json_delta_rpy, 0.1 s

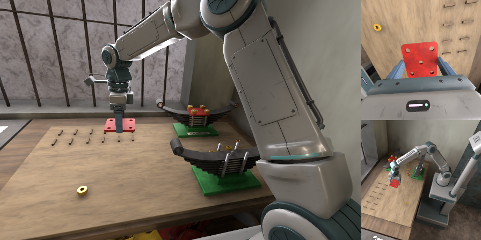R 543 295 162, 0 0 -100, 100 -3 0, 86. Base. Camera -32 256 462, 86 -27 -44, -25 -96 11

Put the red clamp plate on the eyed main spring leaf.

{"arm": {"position": {"x": -9.3, "y": -20.0, "z": 6.1}, "grip": 0.67}}
